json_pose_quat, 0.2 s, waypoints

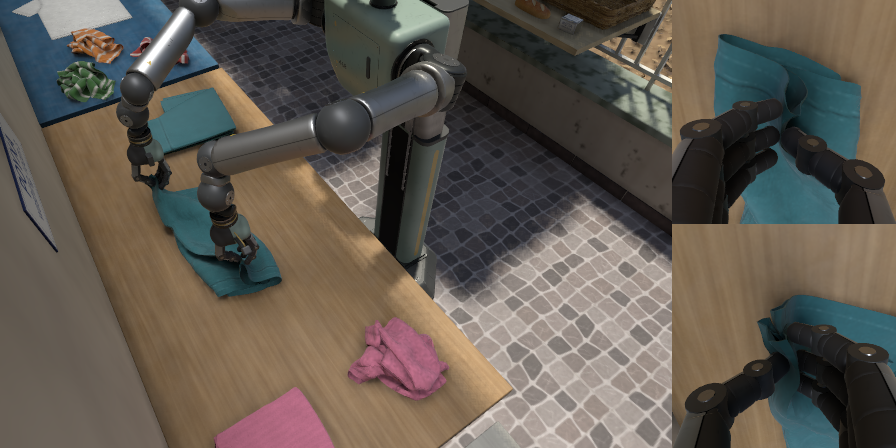R 697 -208 939, 8 1 -100, -100 1 -8, 1, tips 0 -4 141, 23 12 147, 0 14 146, -23 12 147. L 613 172 943, -5 0 -100, 100 -4 -5, 0, tips 0 7 143, 23 -11 147, 0 -11 146, -23 -11 147. Base. Camera 794 883 1898, -35 -53 -77, -83 56 -1
{"right": {"position": [0.697, -0.208, 0.939], "rotation": [0.032, -0.704, 0.709, -0.028], "gripper": 0.001, "thumb": [0.000, -0.004, 0.141], "index": [0.023, 0.012, 0.147], "middle": [0.000, 0.014, 0.146], "ring": [-0.023, 0.012, 0.147]}, "left": {"position": [0.613, 0.172, 0.943], "rotation": [0.017, -0.720, -0.694, 0.017], "gripper": 0.000, "thumb": [0.000, 0.007, 0.143], "index": [0.023, -0.011, 0.147], "middle": [0.000, -0.011, 0.146], "ring": [-0.023, -0.011, 0.147]}, "base": [0.000, 0.000, 0.000]}

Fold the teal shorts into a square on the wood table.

{"right": {"position": [0.705, -0.209, 0.929], "rotation": [0.029, -0.704, 0.710, -0.025], "gripper": 0.000, "thumb": [0.000, 0.004, 0.137], "index": [0.023, 0.011, 0.147], "middle": [0.000, -0.002, 0.139], "ring": [-0.023, 0.011, 0.147]}, "left": {"position": [0.625, 0.172, 0.927], "rotation": [0.021, -0.721, -0.692, 0.021], "thumb": [0.000, -0.003, 0.138], "middle": [0.000, 0.004, 0.139], "ring": [-0.023, -0.012, 0.147]}}
